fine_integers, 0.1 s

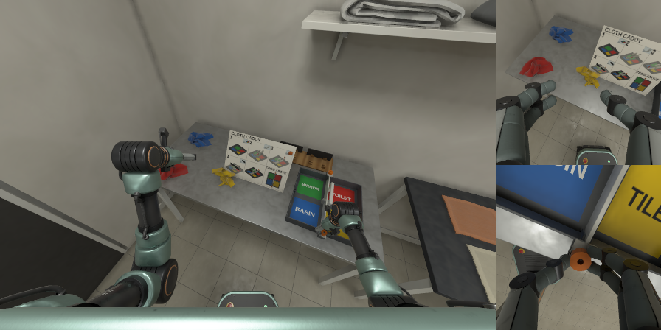R 415 -370 877, 0 0 -100, 7 -100 0, 19, tips 0 -18 145, 12 20 146, -12 18 146. L 545 238 1272, 69 0 -72, 0 -100 0, 59, tips 0 39 146, 12 -38 147, -12 -38 147. Base. Head 0 49. Camera 131 -1 1700, 66 0 -75, 0 -100 0
41515,-36961,87739,31386,1122,-12,1913,0,-1751,14524,1151,1950,14638,-1151,1793,14605,54470,23778,127160,-29140,28,-11723,5944,0,3869,14580,1151,-3786,14667,-1151,-3786,14667,0,0,0,2,8487

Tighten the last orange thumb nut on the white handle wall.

41658,-36996,87735,30782,-6243,-39,425,0,-748,14174,1151,1227,14432,-1152,1224,14457,54480,23769,127155,-29151,28,-11698,6006,0,3825,14584,1152,-3821,14671,-1151,-3821,14671,13,-5,1,-4,8491
